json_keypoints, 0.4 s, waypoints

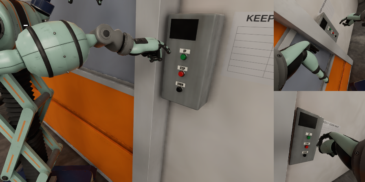R 679 -270 1161, 43 45 -78, 86 5 50, 0, tips 33 78 95, 29 110 121, 6 40 64, -10 38 59. L 407 -45 1368, -2 20 -98, -100 -10 0, 96, tips 15 12 123, 21 -106 124, 4 -106 125, -13 -107 122. Camera 571 -856 1297, 7 92 -39, 100 -7 3
{"right": {"points": [627.0, -323.4, 1255.2, 670.2, -270.2, 1156.2, 687.4, -269.3, 1166.2], "thumb": [33.0, 78.0, 94.9], "index": [29.0, 110.2, 121.2], "middle": [5.6, 40.4, 64.1], "ring": [-9.5, 38.1, 58.9]}, "left": {"points": [410.1, -68.9, 1485.6, 349.6, -50.6, 1368.3, 465.0, -39.5, 1367.8], "thumb": [15.0, 12.0, 123.1], "index": [21.1, -105.6, 124.2], "middle": [4.0, -106.2, 125.3], "ring": [-12.6, -106.9, 121.5]}}

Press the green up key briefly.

{"right": {"points": [664.8, -289.2, 1188.7, 723.9, -219.8, 1110.0, 739.1, -221.0, 1122.9], "index": [29.1, 110.2, 121.2], "middle": [5.8, 40.0, 64.7], "ring": [-9.4, 37.2, 59.6]}, "left": {"points": [411.9, -71.6, 1485.8, 351.1, -52.2, 1368.8, 466.6, -41.1, 1368.1]}}
